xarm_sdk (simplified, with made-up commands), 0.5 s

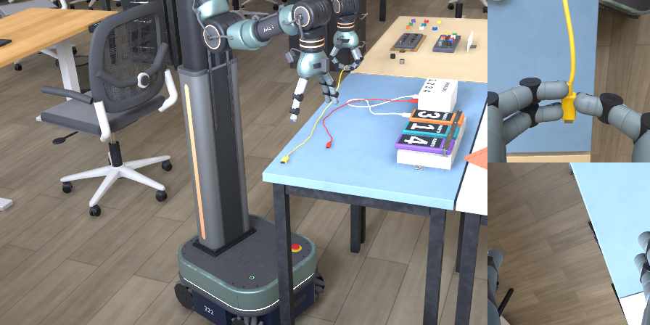R 544 -237 234, 0 0 -100, 0 100 0, 126, tips 0 -75 146, 12 74 147, -12 74 147. L 166 408 74, 0 0 -100, -97 -26 0, 6, tips 0 13 129, 12 -8 129, -12 -11 130. Base. Camera 1496 -1388 839, -65 61 -45, 71 70 -7
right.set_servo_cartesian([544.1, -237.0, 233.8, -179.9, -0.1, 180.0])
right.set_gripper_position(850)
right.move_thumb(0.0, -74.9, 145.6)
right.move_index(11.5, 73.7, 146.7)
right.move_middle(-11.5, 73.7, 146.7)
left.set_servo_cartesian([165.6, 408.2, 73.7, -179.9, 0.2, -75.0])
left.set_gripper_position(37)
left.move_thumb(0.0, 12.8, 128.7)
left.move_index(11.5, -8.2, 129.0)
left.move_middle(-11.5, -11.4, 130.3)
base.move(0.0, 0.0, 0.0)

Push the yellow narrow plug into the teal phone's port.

right.set_servo_cartesian([544.7, -236.7, 233.6, -179.9, -0.1, 180.0])
right.move_index(11.5, 73.6, 146.8)
right.move_middle(-11.5, 73.6, 146.7)
left.set_servo_cartesian([166.0, 407.7, 111.4, -179.9, 0.2, -74.5])
left.set_gripper_position(0)
left.move_thumb(0.0, -2.6, 118.3)
left.move_index(11.5, 3.5, 122.2)
left.move_middle(-11.5, 2.7, 121.8)
base.move(0.1, 0.0, 0.0)
